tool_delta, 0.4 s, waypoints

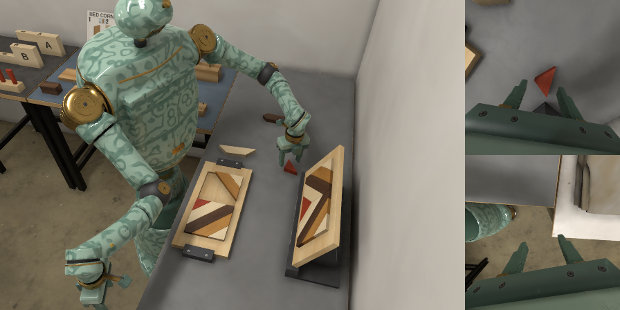R -341 970 395, -1 100 1, 5 1 -100, 60. L 223 1010 937, -1 100 -1, 95 1 31, 59. Base. Camera 1063, 0 72 69, 100 0 0

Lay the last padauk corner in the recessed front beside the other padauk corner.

R500500500 L501500507499500500496 B500500500
